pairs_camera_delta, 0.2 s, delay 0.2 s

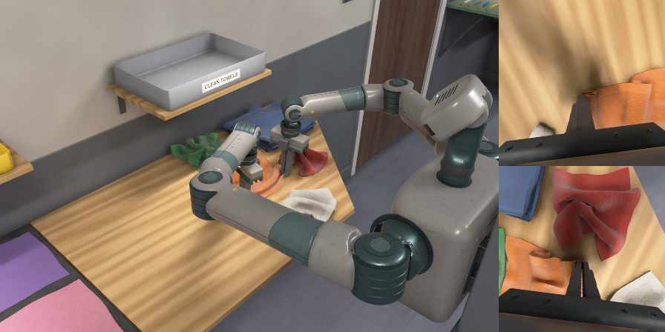R 130 23 1753, -5 81 58, 82 37 -44, 4. L -16 114 1617, -3 80 60, -55 -51 66, 0. Base. Camera 1015, 0 -83 -56

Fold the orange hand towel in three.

R: position x=+0 y=-22 z=-15 rotation rx=-0.1 ry=+0.2 rz=-0.3 grip=-4 | L: position x=+0 y=-21 z=-15 rotation rx=-0.3 ry=+0.0 rz=+0.1 | base forward=+0 left=+0 turn_left=+0.0
